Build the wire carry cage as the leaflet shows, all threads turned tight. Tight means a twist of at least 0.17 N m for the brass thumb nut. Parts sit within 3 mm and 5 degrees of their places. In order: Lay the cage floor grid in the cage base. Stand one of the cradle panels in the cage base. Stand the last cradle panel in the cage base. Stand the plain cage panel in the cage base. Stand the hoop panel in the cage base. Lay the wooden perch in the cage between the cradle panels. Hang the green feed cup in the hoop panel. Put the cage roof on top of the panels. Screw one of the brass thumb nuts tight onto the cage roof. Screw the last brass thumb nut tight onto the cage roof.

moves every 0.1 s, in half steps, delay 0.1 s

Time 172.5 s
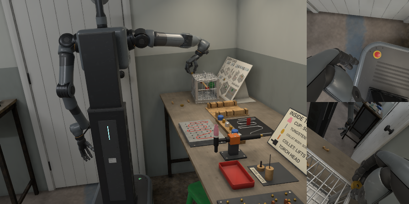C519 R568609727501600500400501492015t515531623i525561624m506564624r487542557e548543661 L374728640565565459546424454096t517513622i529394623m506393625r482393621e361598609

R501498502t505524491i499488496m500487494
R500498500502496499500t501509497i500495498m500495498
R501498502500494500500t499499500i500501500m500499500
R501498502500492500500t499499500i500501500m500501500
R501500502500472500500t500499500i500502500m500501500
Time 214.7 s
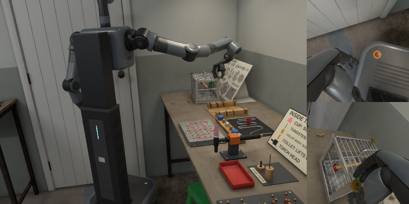C519 R609609678500600501435500576033t517522624i526572625m506572624r487540566e550556621 L385728659542565436523424439096t517513622i529394623m506393625r482393621e361598637

hold
hold
hold
hold
R499502503500502500500t500505500i499494500m500496501
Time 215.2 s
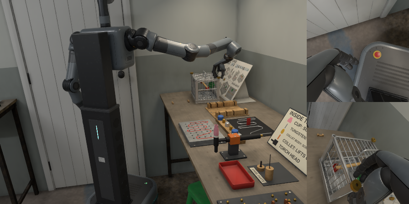C519 R609609678500600501435500576033t517522624i526572625m506572624r487540566e550556621 L385728659542565436523424439096t517513622i529394623m506393625r482393621e361598637

R499502503500504500500
R500500500500504500500t500505500i499494500m500495500
R499498498500504500500t500504500i499494500m500494500
R500498500500504500500t500504500i499494500m500494500
R500500500500504500500t500504500i500498500m500495500
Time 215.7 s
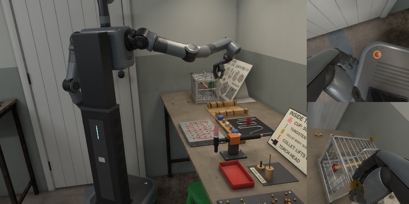C519 R608609678500600501437500578019t517528624i525564625m506564625r487540566e550557619 L385728659542565436523424439096t517513622i529394623m506393625r482393621e361598637

Rt500500499m500494499
R502500499500502500500t501513496i499491497m500494497r500500499
Rt502525492i499485495m500489495r500500497
Rt503525492i499485495m500489495
R500500500500506500500t503529489i499483494m500487494r500500497
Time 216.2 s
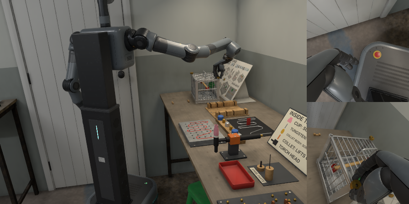C519 R608609678500600501439500579015t517530623i525563625m506562625r487540564e550557619 L385728659542565436523424439096t517513622i529394623m506393625r482393621e361598637

R500500500500542500500t503527490r500500497e491512438
R500500500500580500500t503523492i499485495m500489495r500500497
R500500500500596500500t504527489i499484494m500488494r500500497
R502500499500600500500t504530487i499482493m500487493r500500497
R500500500502600499500t505533486i498481493m500485493
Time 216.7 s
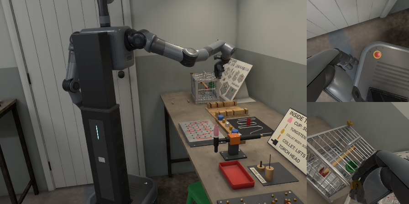C519 R608609678500600499501501600015t516530623i525562625m506561624r487540559e544561597 L385728659542565436523424439096t517513622i529394623m506393625r482393621e361598637

R500500500502598499500m500485493r500501498
R500500500502596499500e474520464
R501502502500594500500r500501499
R501500502500596500500
R501500502500596500500r500501499
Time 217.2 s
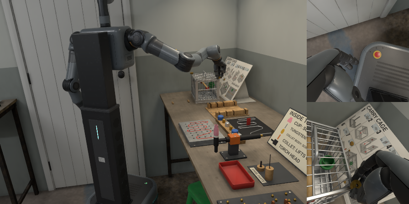C519 R608609678500600500579500562015t516530623i525562625m506561624r487541557e538567589 L385728659542565436523424439096t517513622i529394623m506393625r482393621e361598637

R501500502499568498500
R500500500499528498500
R500500500t506532487r500501500
Rt505525491i499486495m500488495
R500500500500502500500t506530488i499483494m500486494
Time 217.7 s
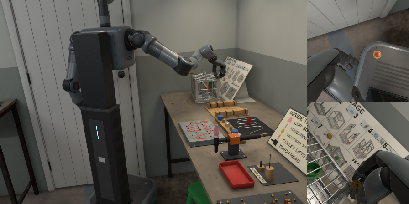C519 R608609679501600501593499536015t515530623i525562625m506562624r486543556e537571592 L385728659542565436523424439096t517513622i529394623m506393625r482393621e361598637

R500500500500532500500t507533485i498481492m500485492
R500500500500566500500
R500498500500556500500m500484492
R500498500500524500500t506530488i499483494m500486494
Rt507533486i498482493m500484493
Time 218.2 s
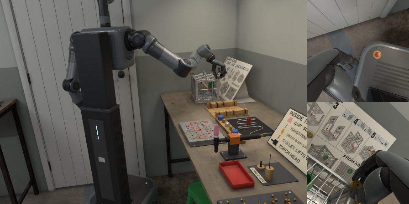C519 R608609679501600501600499502015t515530623i525561625m506562624r486543556e537575600 L385728659542565436523424439096t517513622i529394623m506393625r482393621e361598637

hold
Rm500484492
hold
hold
R499498498
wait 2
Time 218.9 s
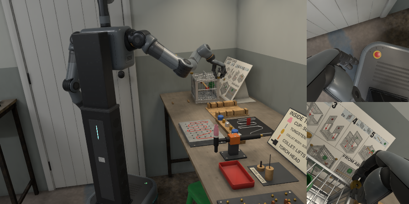C519 R608609678501600501600499502015t515530623i525562625m506562624r486543556e537575600 L385728659542565436523424439096t517513622i529394623m506393625r482393621e361598637

R499498498498530501500
R499496498498554501500t508533485
R497496499500542500500
hold
R497496499
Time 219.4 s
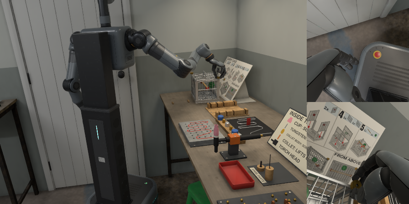C519 R608609678501600501597499476015t516530623i525562625m506562624r486543556e537577607 L385728659542565436523424439096t517513622i529394623m506393625r482393621e361598637

hold
R497496499500506500500
R497496499498530501500
R497496499498550501500
R497496499500538500500
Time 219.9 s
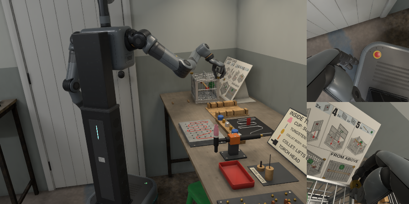C519 R608609678501600500593500462015t516530623i525562625m506562624r486543556e537577610 L385728659542565436523424439096t517513622i529394623m506393625r482393621e361598637

R497496499500516500500
hold
Rt510533486i498481492
R497496499500506500500
R499496496500530500500e504496528
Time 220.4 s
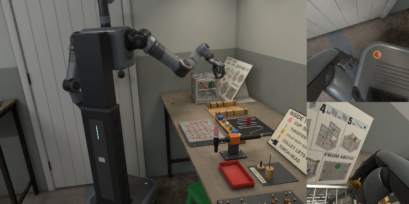C519 R608609678501600500587500450015t516530623i525562625m506562624r486543556e537578615 L385728659542565436523424439096t517513622i529394623m506393625r482393621e361598637

R499496496500552500500
R499496498500540500500
R497496499
hold
hold
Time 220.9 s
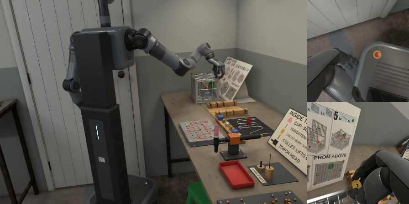C519 R609609678501600501572500431015t515530623i525561625m506562624r486543556e537578622 L385728659542565436523424439096t517513622i529394623m506393625r482393621e361598637

R497496499498500501500t508526491i499486495m500488495
R497496499498498501500t503509498i500495499m500496499
R497496499500498500500t500499500i500501500m500501500
R497496499500492500500t500499500i500501500
R497498499500460500500t500499499i500502499m500501499
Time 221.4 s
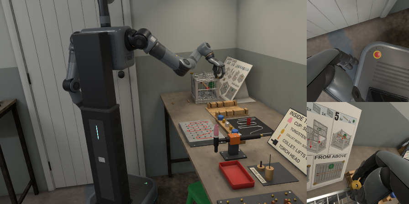C519 R608609678501600500575500434019t514528624i525564625m506564625r486543556e538578622 L385728659542565436523424439096t517513622i529394623m506393625r482393621e361598637

R497498499500428500500t500499499m500502499
R497498499500414500500t501496500i500505500m500505500r500499502e500486406
R499498498503410501500t502496500r500499505
R500500500503410501500t502498500m500502500r500498506
R500500500502416499500t501501500r500498506
